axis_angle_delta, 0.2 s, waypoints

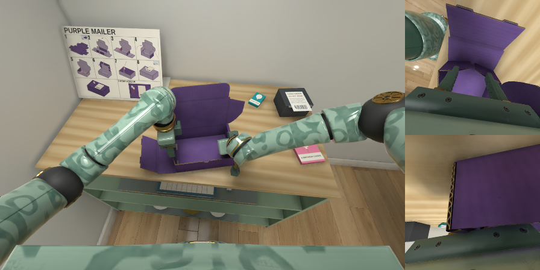R 495 -105 823, 63 3 -78, -15 98 -9, 22. L 445 111 874, 1 -1 -100, 99 15 1, 61. Base. Head 0 55. Camera 122 0 1399, 57 0 -82, 0 -100 0

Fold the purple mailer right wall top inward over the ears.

right position: 0.2 -0.2 -1.6; rotation: -0.15 -0.94 -0.29 1.8
left position: -0.1 0.0 -0.9; rotation: 0.35 0.92 0.19 0.7; gripper: 6.2
base: 0.0 0.0 0.0
